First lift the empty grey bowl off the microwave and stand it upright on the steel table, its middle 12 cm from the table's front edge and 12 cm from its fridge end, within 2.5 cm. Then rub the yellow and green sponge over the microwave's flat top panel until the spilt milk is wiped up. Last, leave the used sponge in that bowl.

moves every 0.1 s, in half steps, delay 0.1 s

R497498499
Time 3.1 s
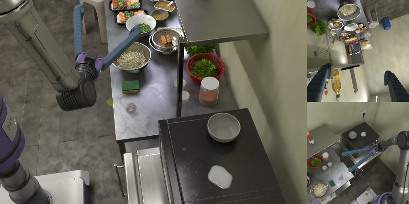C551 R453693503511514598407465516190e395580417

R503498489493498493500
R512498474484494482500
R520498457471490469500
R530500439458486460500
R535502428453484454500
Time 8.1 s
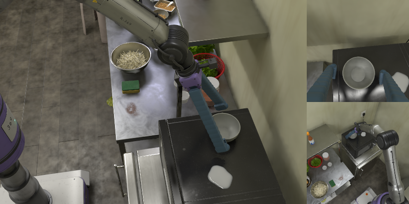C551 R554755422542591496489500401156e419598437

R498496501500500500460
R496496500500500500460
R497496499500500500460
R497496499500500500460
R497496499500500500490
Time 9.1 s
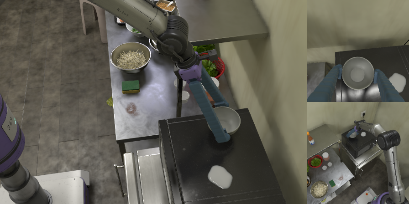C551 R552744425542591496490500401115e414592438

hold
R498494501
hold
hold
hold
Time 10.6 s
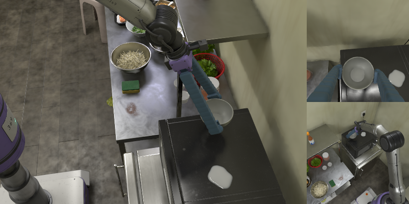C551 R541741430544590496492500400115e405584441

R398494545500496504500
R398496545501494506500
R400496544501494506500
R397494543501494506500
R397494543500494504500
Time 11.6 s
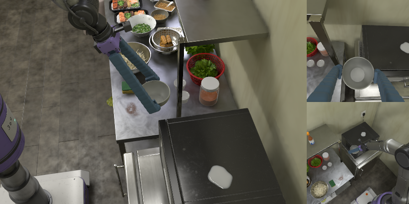C551 R487740452544590501502499400115e369562450

R406514557500490504500
R417524564500488504500
R434542572500486504500
R450556578502486503500
R473568585501486502500
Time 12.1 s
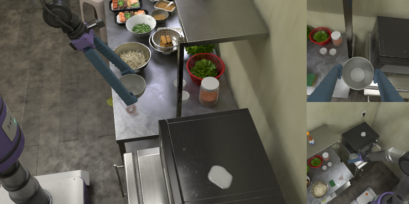C551 R467748468543590505513500401115e365560455

R493576587501486502500
R506580586501486502500
R519580580501488502500
R527580573502488499500
R531580568503488498500
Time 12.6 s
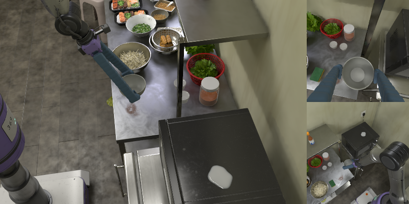C551 R469770488540591509524499403115e388573468

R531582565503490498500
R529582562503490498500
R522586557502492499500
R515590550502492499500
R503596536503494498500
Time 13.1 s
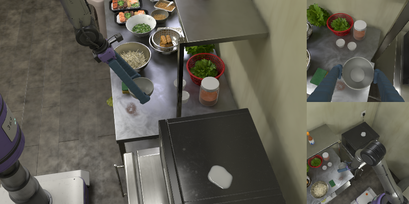C551 R475794503539591512532499405115e409592482

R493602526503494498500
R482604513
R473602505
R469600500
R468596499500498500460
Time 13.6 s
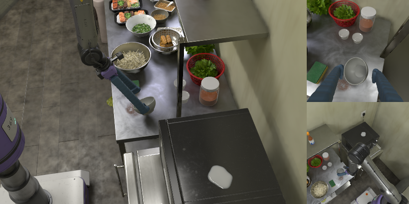C551 R471823506539591514534500406105e428618491

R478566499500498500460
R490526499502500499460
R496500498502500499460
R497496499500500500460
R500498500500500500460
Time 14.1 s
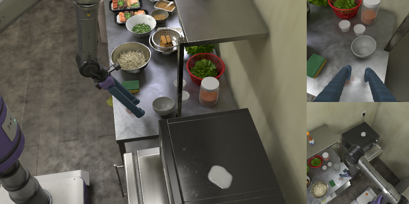C551 R468832506540591515535500406025e433627493

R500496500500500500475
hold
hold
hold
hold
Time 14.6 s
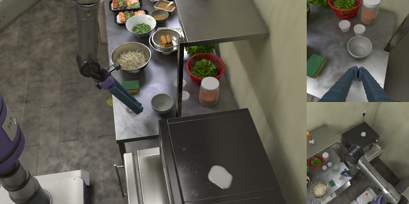C551 R468832506540591515535500406000e433627493

R519474507500506500540
R543456516499512498540
R560458524499516498540
R571474527500518500540
R577490530500518500540
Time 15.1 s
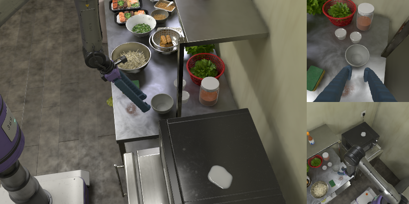C551 R480825511541591510524500403060e427620496

R576500531499518498540
R565502528499516498540
R552500522501512497540
R531498511501508497525
hold
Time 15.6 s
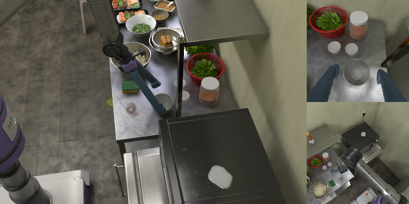C551 R496826518542591505512500401144e427624501

hold
hold
hold
hold
R498498501
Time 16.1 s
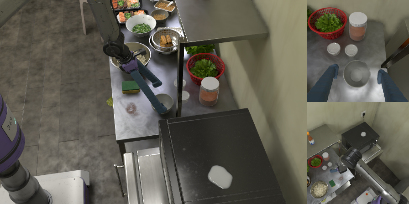C551 R496826518543590505512500401144e427624501

hold
hold
hold
R501516502
R505536504
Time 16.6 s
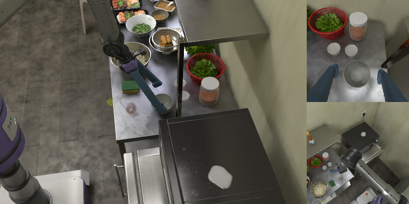C551 R496827518543590505512500401144e428626502

R508548505
R508544505
R505538504502498499500
R505532504
R504518502
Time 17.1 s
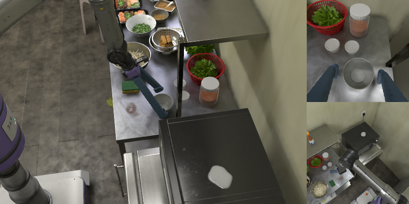C551 R498840519542590505512500401144e433637504

hold
hold
R497496499
R497498499500500500460
R497498499500500500460
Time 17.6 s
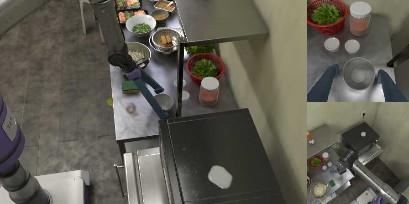C551 R498841519542590505513500401137e433638504

R497496499500500500460
R500496500500500500460
R500492500500500500490
R496476498500500500490
R491460496499500498490
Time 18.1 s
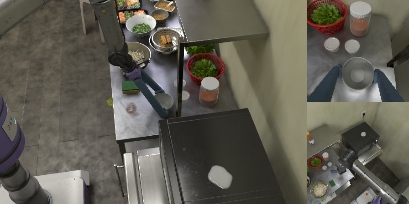C551 R498839519542590505513500401116e433636504

R482454494
R480458494
R485476495
hold
hold
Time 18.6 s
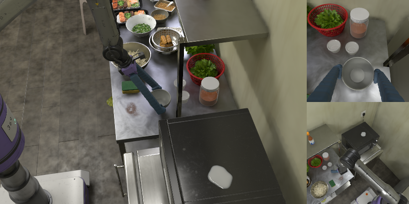C551 R495832518543590505513500401116e429629503

hold
hold
R468494487501500502500
R436494474
R417492465501502502500
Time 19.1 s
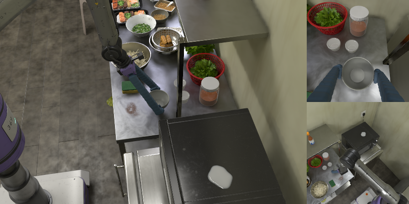C551 R489831515542590505513500401116e429628502

R410494462
R410502462498502504500
R418512464
R448532478
R481548493499500503500
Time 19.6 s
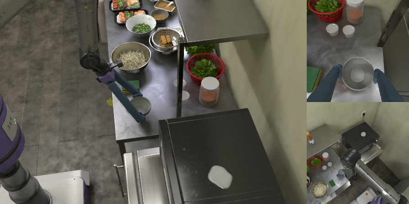C551 R468834506542591505511500401116e430630503

R497546499
R499528498
R497508499
hold
hold
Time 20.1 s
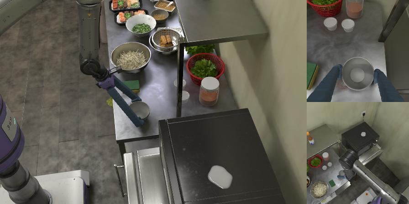C551 R468841506541591505511500401116e432635504

R497508499501500502526
hold
R497508499
hold
hold
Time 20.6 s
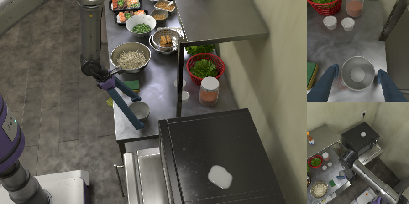C551 R468842506540591505511500401142e433637504

hold
R497476499
R497440499
R496418505499494498500
R493420516499484498500
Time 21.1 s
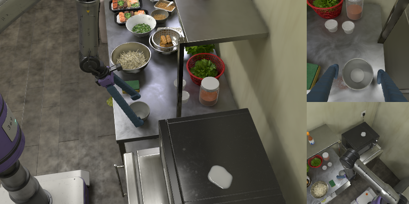C551 R468832506541591506513500401142e428627502

R492444529498476501497
R492474536499468503500
R490492541500464500500
R490500541502464499500
R489500542503464501500
